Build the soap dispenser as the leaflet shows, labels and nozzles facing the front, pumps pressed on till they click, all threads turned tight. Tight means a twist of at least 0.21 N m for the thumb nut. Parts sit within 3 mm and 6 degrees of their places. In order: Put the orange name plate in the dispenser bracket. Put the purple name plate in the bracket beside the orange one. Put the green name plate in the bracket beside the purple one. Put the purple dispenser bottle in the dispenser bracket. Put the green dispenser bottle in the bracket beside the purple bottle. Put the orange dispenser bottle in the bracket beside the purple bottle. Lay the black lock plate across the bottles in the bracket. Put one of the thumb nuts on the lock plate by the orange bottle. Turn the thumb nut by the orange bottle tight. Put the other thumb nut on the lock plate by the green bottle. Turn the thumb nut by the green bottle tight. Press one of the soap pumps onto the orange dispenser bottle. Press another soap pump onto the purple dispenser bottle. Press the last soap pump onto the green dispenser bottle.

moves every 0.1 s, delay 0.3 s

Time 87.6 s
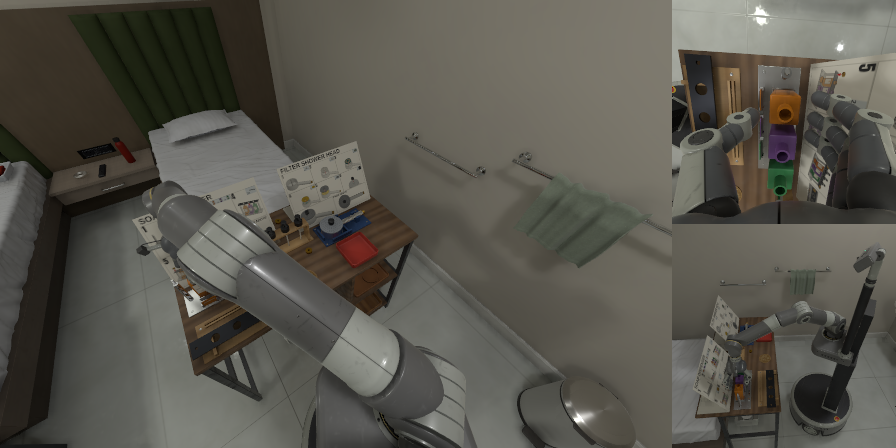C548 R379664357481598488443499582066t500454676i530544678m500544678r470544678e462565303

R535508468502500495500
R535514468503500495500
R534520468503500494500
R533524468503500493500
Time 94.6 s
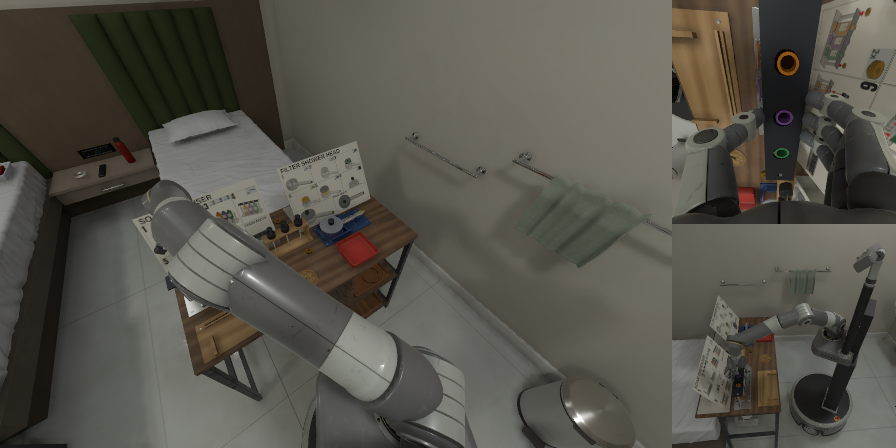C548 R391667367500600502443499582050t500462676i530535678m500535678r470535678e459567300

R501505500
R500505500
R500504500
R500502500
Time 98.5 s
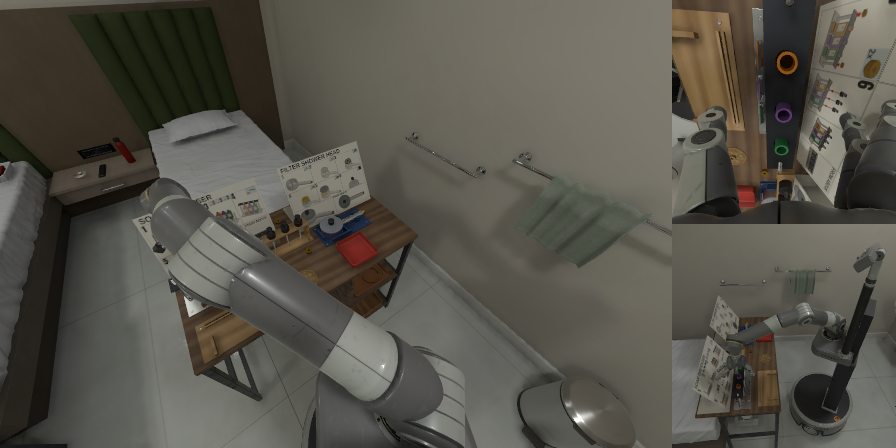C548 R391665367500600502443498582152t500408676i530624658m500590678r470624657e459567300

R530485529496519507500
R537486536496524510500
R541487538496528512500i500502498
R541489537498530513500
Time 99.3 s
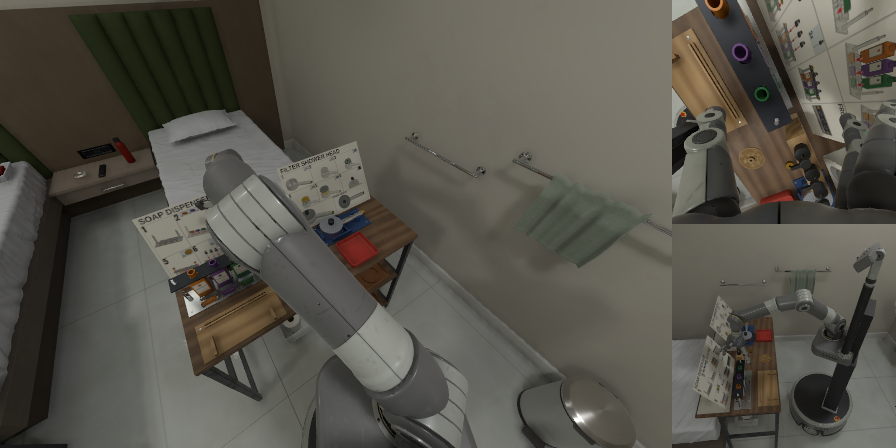C548 R413656389477597500493499600152t500407676i530623659m500590678r470624657e474554308

R535496533505530512500
R535498534507530511500
R534499536509530510500
R534500538510530509500
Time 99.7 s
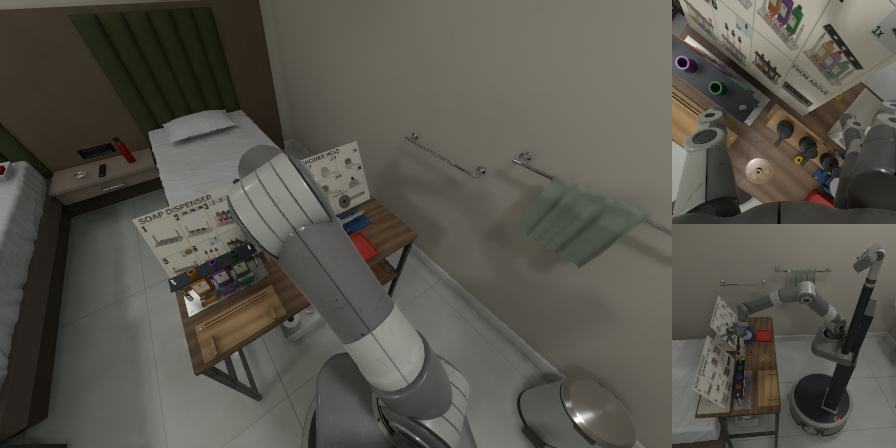C548 R429653404462591517539500592152t500407676i530623659m500590678r470624657e483547308

R533502541510529508500
R529505541510526506500e494508509
R521508538509521504500e490513512
R508510532507515502500
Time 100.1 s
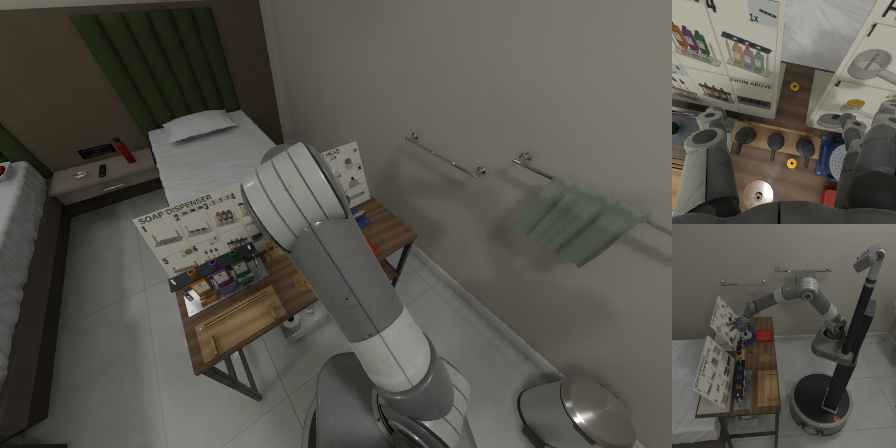C548 R444652421462581545576500565152t500407676i530623659m500590678r470624657e487544308

R498511527505510501500
R489513524
R483514522502501500500
R484513519
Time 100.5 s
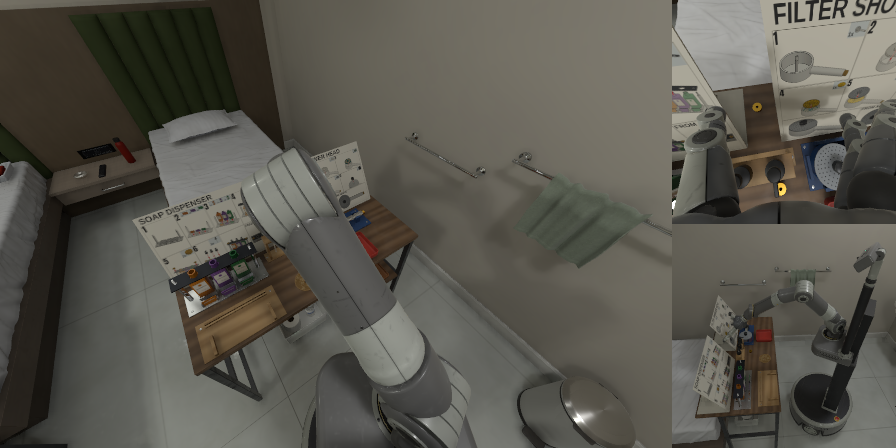C548 R455655438474573564593501536152t500407676i530623659m500590678r470625657e483550313

R487510514
R492504507
R496501502
hold
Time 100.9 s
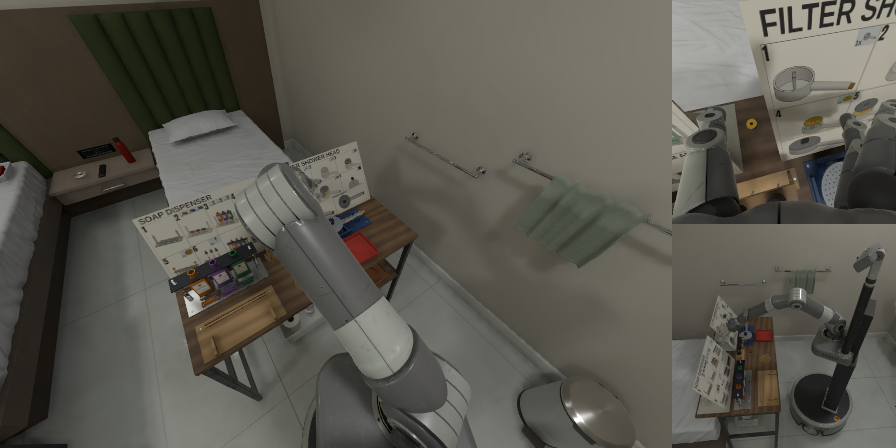C548 R450661448477571567595501532152t500407676i530623659m500590678r470624657e477559319

R499500500
R499500500
R495500497
R490500493
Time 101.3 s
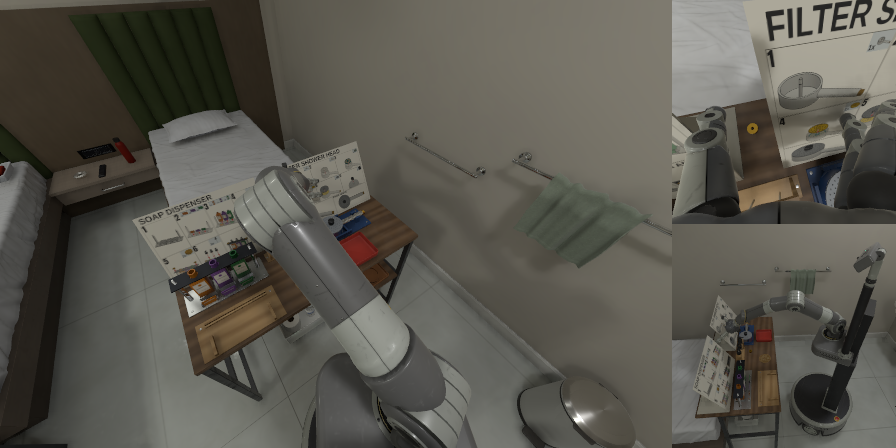C548 R448662450477570567595500532152t500407676i530623659m500590678r470624657e476562320

R488499492
R489499492
R490500493
R488500492t500500499
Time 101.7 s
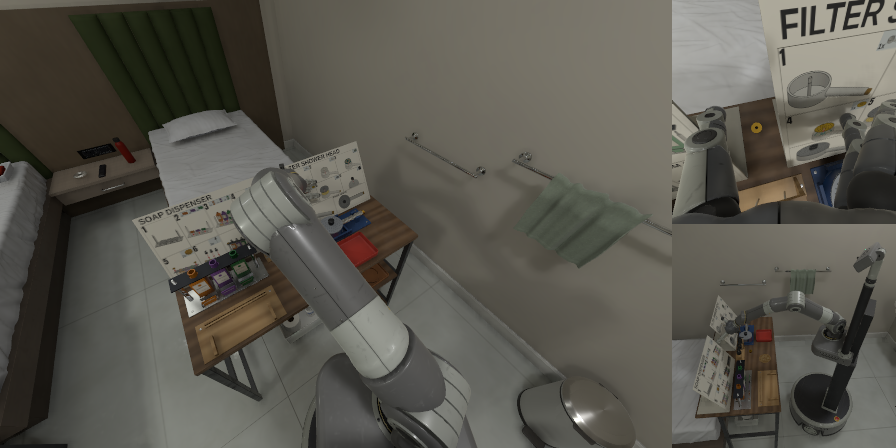C548 R445662448477570567595500532152t500407676i530623659m500590678r470624657e475562319

R485500490
R482500487t500499499
R481500486
R479500486t500497499
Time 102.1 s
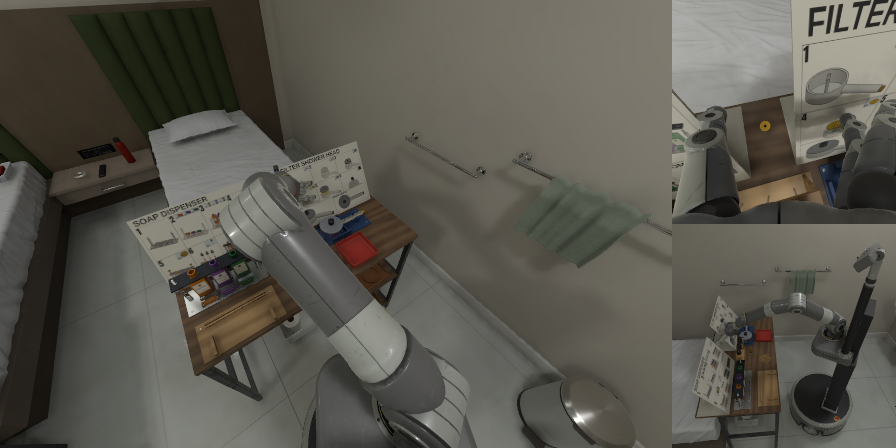C548 R440662444477570567595500532152t500409677i530623659m500590678r470624657e472562315

R479500486
R480500485
R480500485t500498499
R480500486
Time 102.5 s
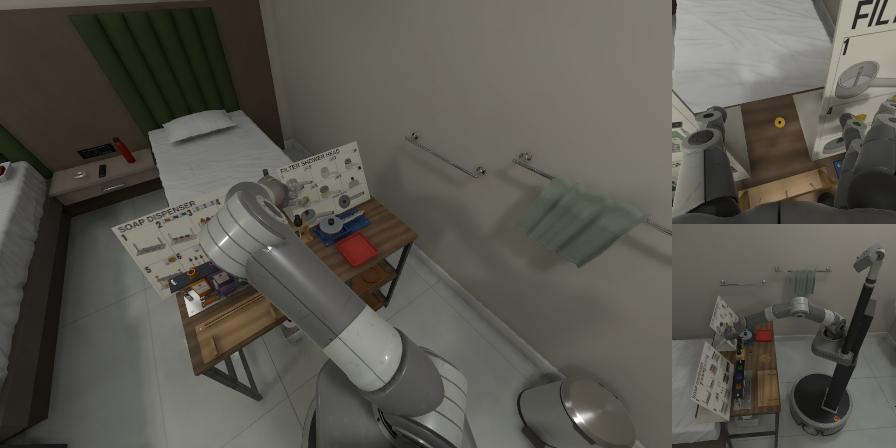C548 R431662438477570567595500532152t500408676i530623659m500590678r470624657e467563309

R481500487
R484500489
R490500494
hold
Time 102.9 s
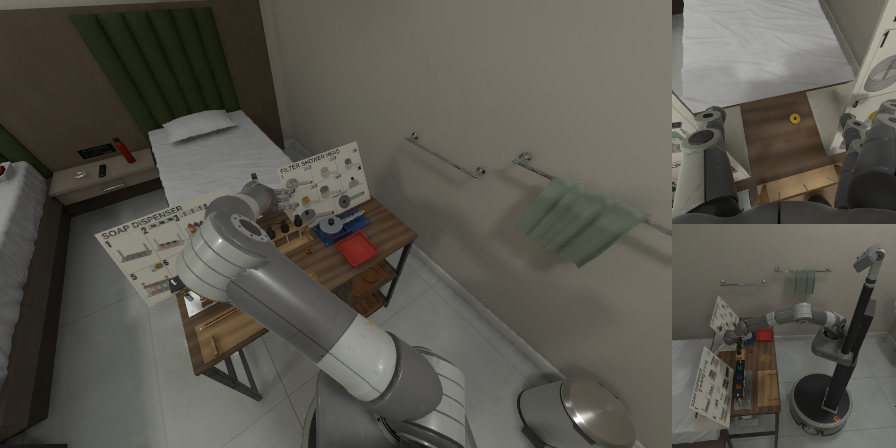C548 R423662432477571567595500532152t500407676i530623659m500590678r470624657e461566302

R500500500
hold
R502499499t500500501
R510495495
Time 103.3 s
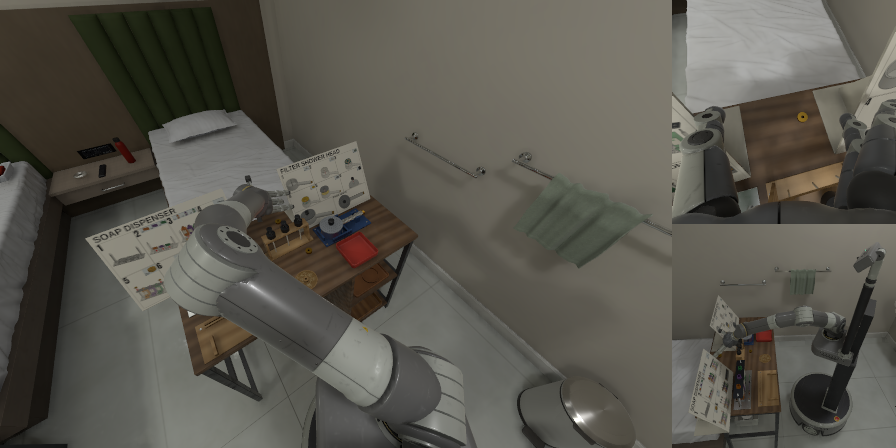C548 R419663430477570567595500532152t500406675i530623659m500590678r470624657e458569298

R519489491
R528483487499499500500t500502500e523468496
R531483485498497499500t500506500i500502498m500496500e531464499
R524488488496491498500t500513500m500488500e534469508
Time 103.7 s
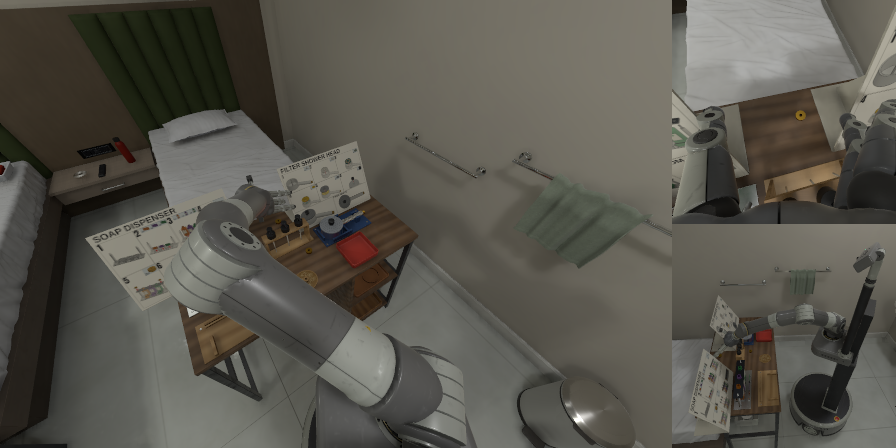C548 R422661428477570567595500532152t500405676i530623659m500590678r470624657e459566298

R514494493494486497500
R509497496493483497500t500510499m500490499
R507498496493483496500t500508499m500490499
R507497496493483496500t500507499m500489499
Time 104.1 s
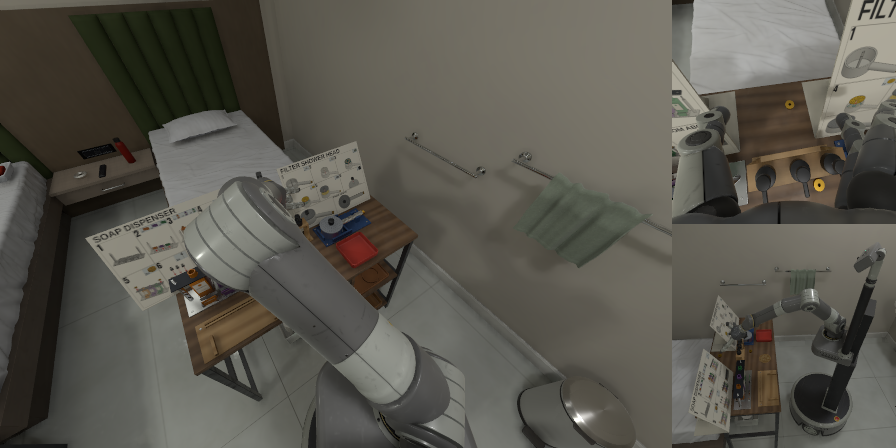C547 R433655423472573562591500541143t500415677i530622659m500582679r470625657e472551299

R506498496493483495500t500506500m500489500
R506498497493483495500t500507500m500488500
R506497498493483495500t500507500m500487500
R505497498494483494500t500508500m500488500
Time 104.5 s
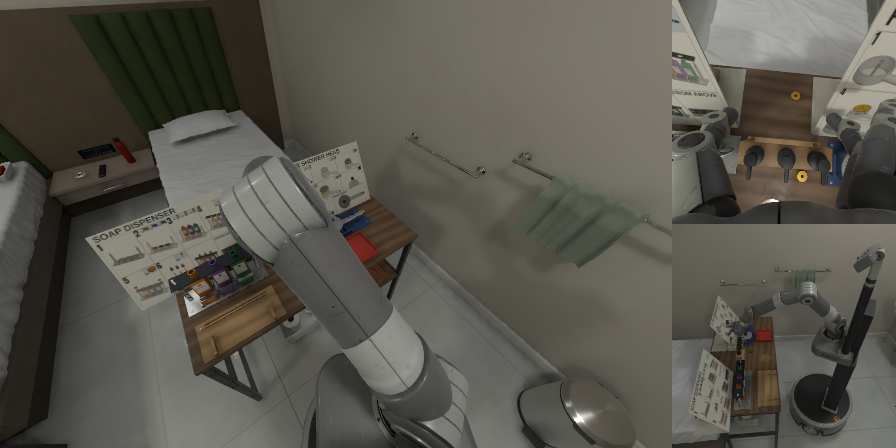C548 R435654421463580547578499563120t500425676i530622660m500569678r470625657e481547305

R505498498495483494500t500508500m500488500
R504498497495483494500t500509500m500488500
R505497498496484494500t500509500m500488500
R504497498496484493500t500510500m500488500
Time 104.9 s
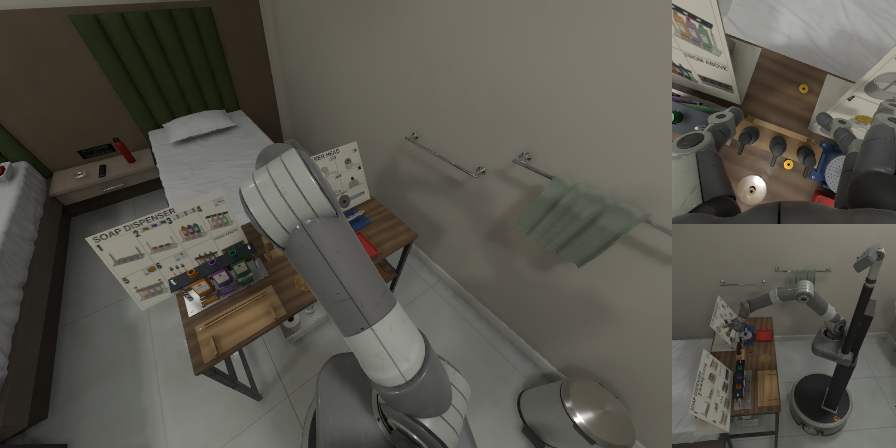C548 R437653419461587529559499581099t500432676i530622660m500554678r470625657e484548311

R504497497496483493500t500510500m500488500
R504497498497483493500t500510500m500488500
R504497499498483493500t500510500m500495500
R503497498498483492500t500511500m500495500
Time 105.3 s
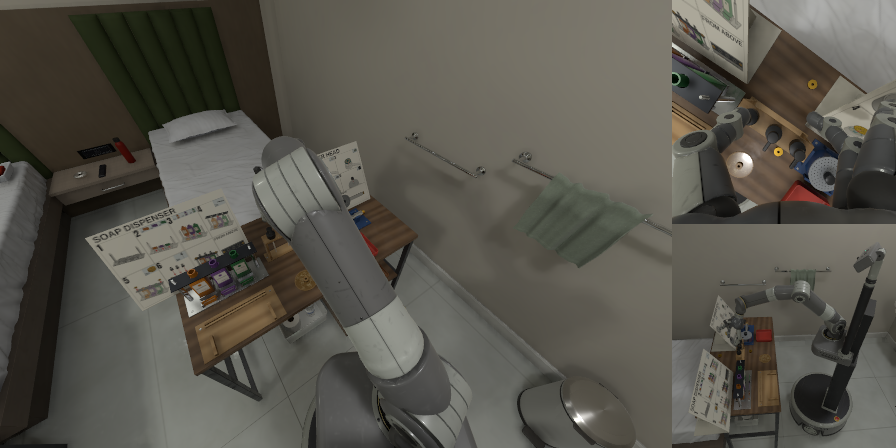C548 R440652417464592514536499593075t500442676i530622660m500540678r470625657e485551317

R503497499498484492500t500512500m500497500e495511508
R503496500499484492500t500512500
R502496500500483492500t500512499
R502496502500483493500t500503499i500502498m500495499r500499501
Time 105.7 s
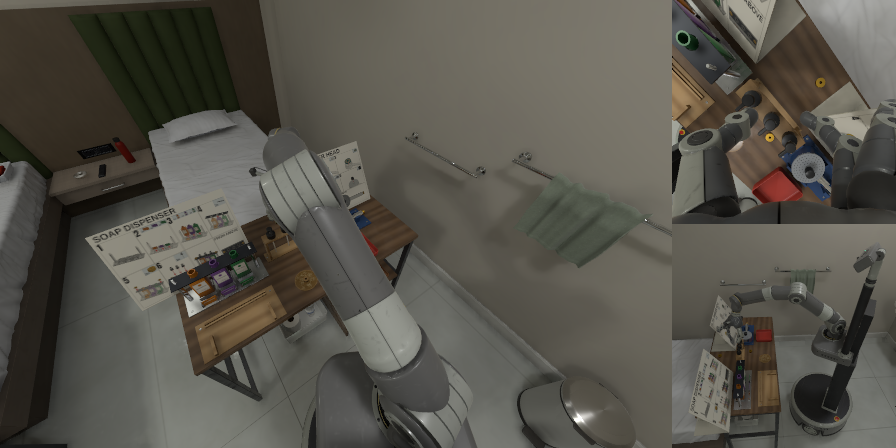C548 R442650416474597502508500600052t500455676i530622660m500531678r470625657e485556323

R501496504501484493500t500508498i500499500m500485496r500495504
R500496505501484492500t500501500i500503497m500498500r500500499
R498497505502483492500t500509499i500502498m500492498r500497502
R497498505502483493500t500502501i500503497m500509502r500503497
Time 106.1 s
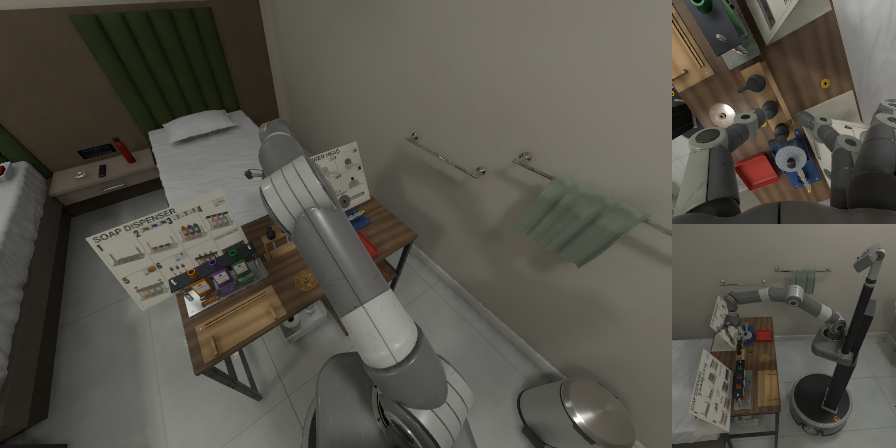C548 R443649417484599498485499599040t500464676i530621660m500528677r470624657e484559326

R497498504502484493500i500503497
R497498505503484493500i500503497
R497499505504483493500i500507494
R497499505505483493500
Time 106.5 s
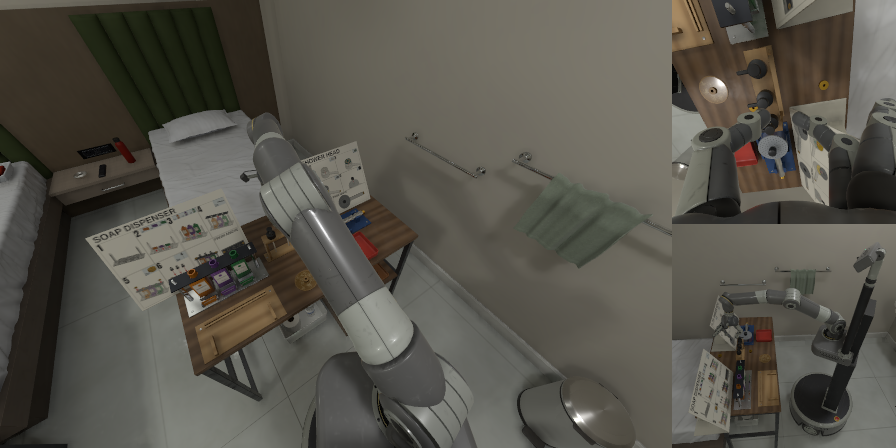C548 R442648419496600498460500592031t500469675i530618663m500524677r470622658e482565329

R497499505505484494500r500501500
R497499505505484494500i500504496
R497499505505483494500
R497499504506483495500i500502498
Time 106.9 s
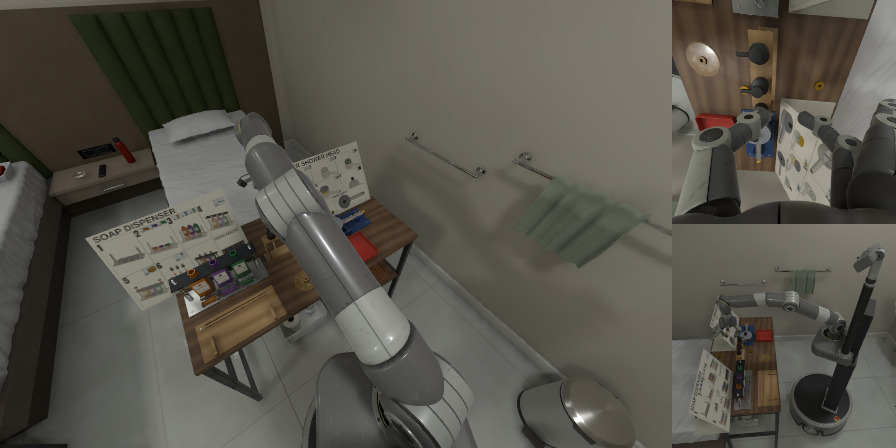C548 R441647421506600505438500578038t500468676i530622660m500529678r470624657e479568329

R497499505506483496500i500504496
R497499505506484496500
R497499506507484496500e495492487
R496499505508483496500
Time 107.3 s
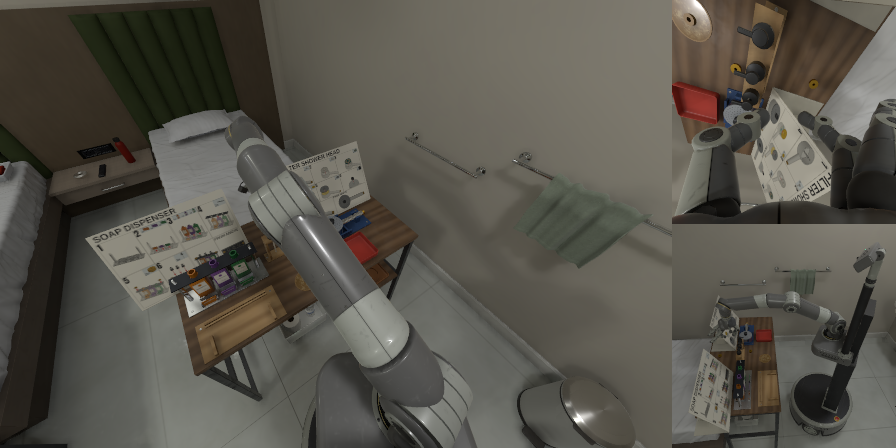C548 R440647424511598515420500560038t500468676i530622660m500529678r470625657e478567327

R496500505508484497500i500503497
R497500506507485498500
R497502506506486498500
R497504505505489499500
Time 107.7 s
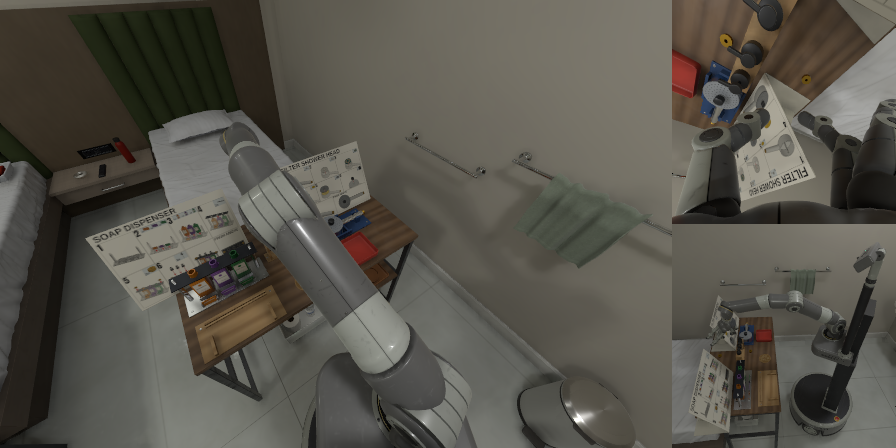C548 R438647427511595528407500537038t500468676i530622660m500529678r470625657e476563322

R497508505503493499500
R496520507502497500500i500503497
R494532510
R491542512
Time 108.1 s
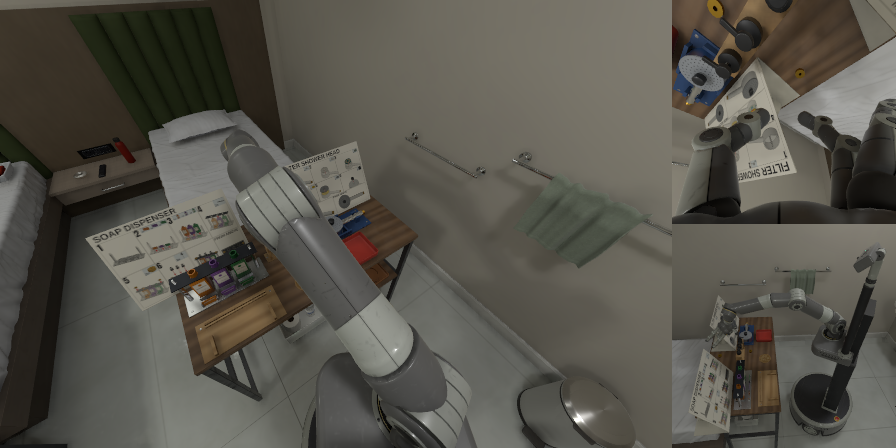C548 R437648429507592538402500519038t500468676i530621660m500529678r470625657e477560319

R490547514i500503497
R491550515
R491550515
R491546514i500503497
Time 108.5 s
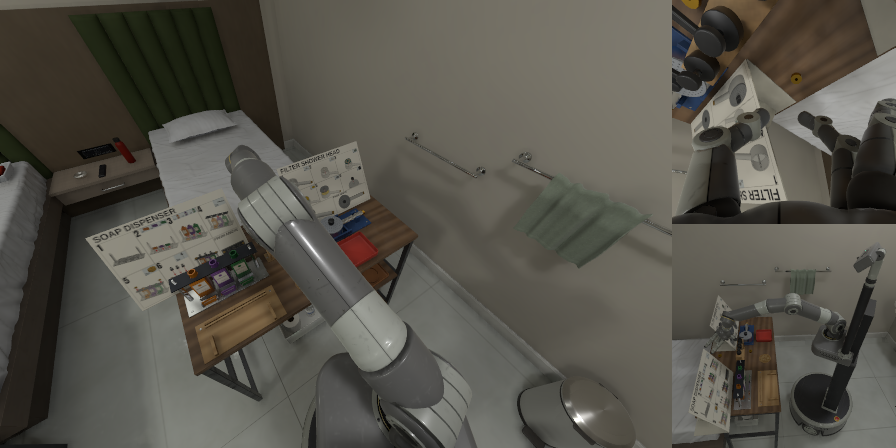C548 R433663434507592538402500518038t500468676i530620661m500529678r470625657e474567324

R492541513
R493532510i500503497
R495522507i500503497
R498510503i500503497
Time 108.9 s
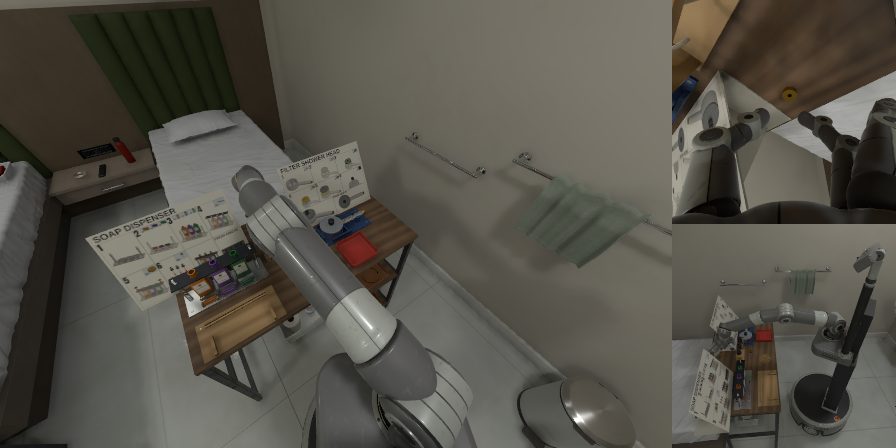C548 R429684440507592538402500518038t500468676i530618662m500529678r470625657e470585332

R500503500
Ri500505496
Ri500506495
R500501501
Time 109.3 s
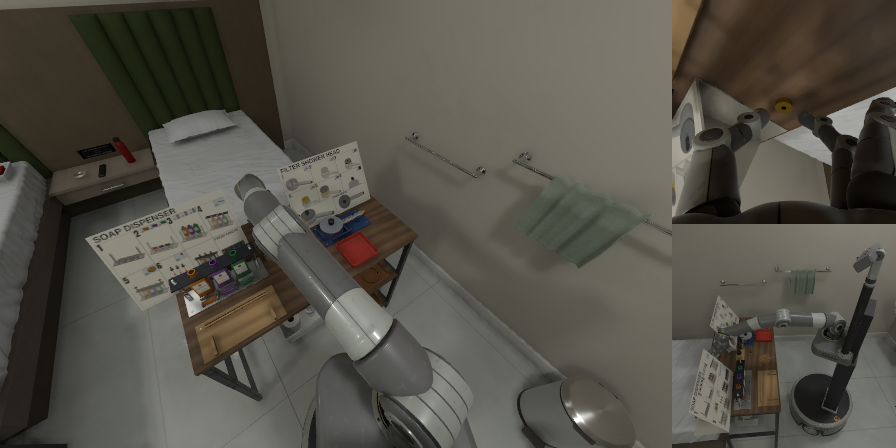C548 R428692443507592539402500518038t500468676i530616665m500529678r470625657e470595336

R501508503i500505496
R502515505i500505496
R502518505i500505496
R502515505i500503497
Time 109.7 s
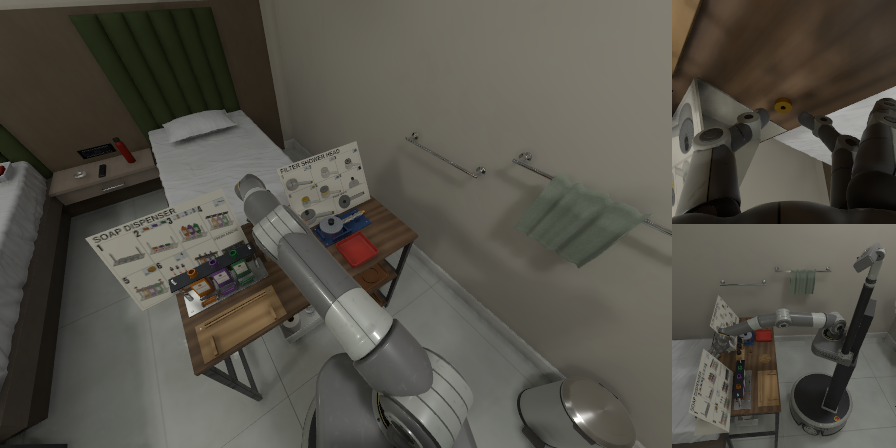C548 R427693443507592539402500518038t500468676i530619662m500529678r470625657e470595336

R501508503
Ri500502498
hold
hold
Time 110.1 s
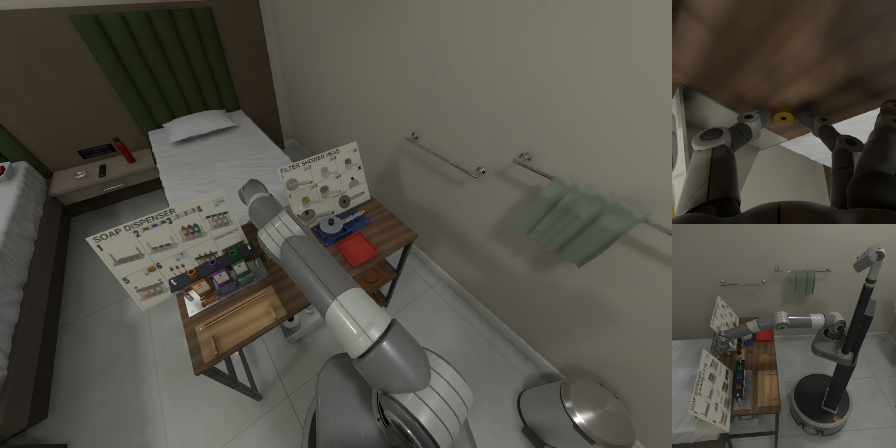C548 R428699445507592539402500518038t500469676i530623658m500529678r470625657e470601338

hold
R500501500t500504500m500497500
Rt500505500m500496500
Rm500496500
Rt500505500m500496500
Rt500505500m500496500
Rt500505500m500496500
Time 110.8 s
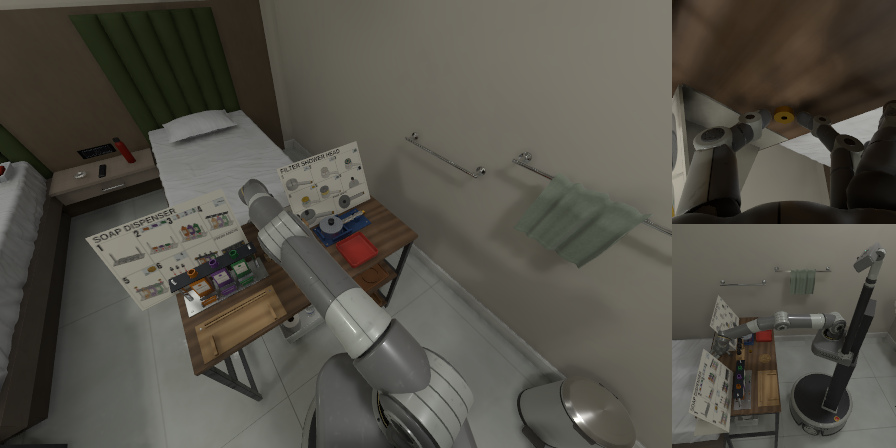C548 R428699445507592539402500518033t500471676i530625657m500527678r470625657e470601338

Rt500505500m500496500
Rt500502500m500501500
Rt500505498i500498502m500493498r500499501
Rt500510496i500493506m500485494r500495504
Rt500513495m500479492r500491508
Ri500492506
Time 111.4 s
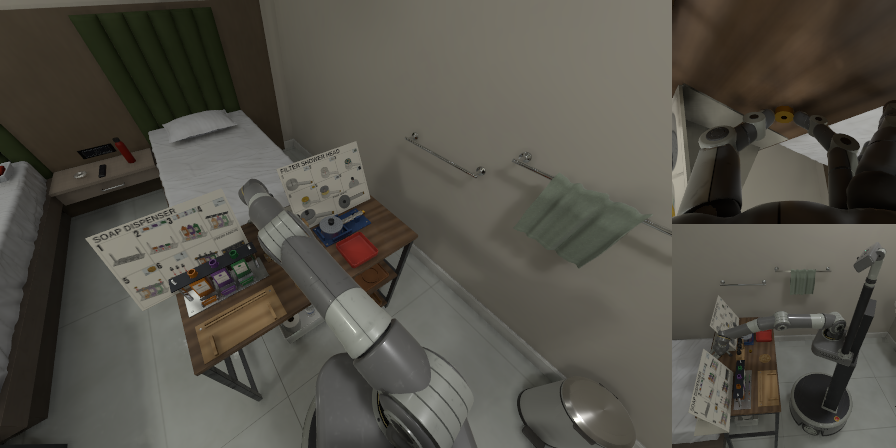C548 R428699445507592539402500518025t500475676i530625657m500523678r470625657e470601338

Rt500513496i500492506r500492506
Ri500492506r500492506
Ri500492505r500492506
R500499499i500492505r500492505
